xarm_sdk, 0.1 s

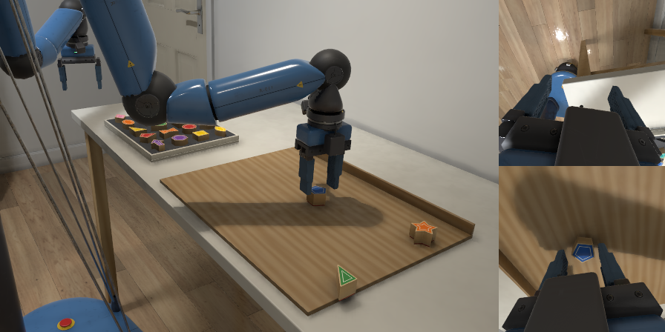R 401 -474 48, 0 0 -100, -95 30 0, 52. L 355 447 68, 0 0 -100, 87 -50 0, 94. Base. Camera -286 -997 462, 63 66 -41, 73 -68 2
right.set_servo_cartesian([401.1, -474.0, 48.2, 179.8, 0.0, -107.6])
right.set_gripper_position(468)
left.set_servo_cartesian([355.4, 447.0, 68.3, 179.9, 0.0, 60.2])
left.set_gripper_position(850)
base.move(0.0, 0.0, 0.0)

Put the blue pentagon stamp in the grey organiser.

right.set_servo_cartesian([400.5, -474.6, 36.9, 180.2, -0.2, -107.4])
right.set_gripper_position(387)
base.move(0.2, 0.1, 0.0)
